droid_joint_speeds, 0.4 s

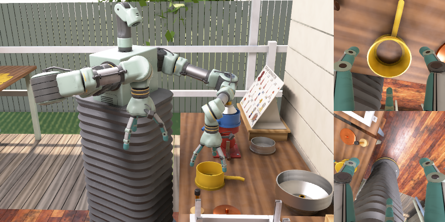R joints 126 70 -110 130 -109 114 -5, 341 -328 349, 0 0 -100, -90 -44 0, 142, tips 0 -81 147, 70 41 147, -70 41 147. L joints 75 18 -96 102 -137 100 36, 439 30 104, 0 0 -100, 95 -31 0, 142, tips 0 81 146, 70 -41 147, -70 -40 147. Torso joints 375. Base. Camera 986 -1193 861, -50 79 -36, 85 53 -1

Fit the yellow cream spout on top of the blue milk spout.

[0.00, 0.00, 0.00, 0.00, 0.00, 0.00, 0.00, 0.00, 0.000, 0.000, 0.000, 0.000, 0.000, 0.000, 0.000, 0.000, 0.000, 0.00, 0.01, 0.00, 0.00, 0.00, -0.01, -0.01, 0.00, 0.000, 0.000, 0.000, 0.000, 0.000, 0.000, 0.000, 0.000, 0.000, 0.000, 0.000, 0.000, 0.000]
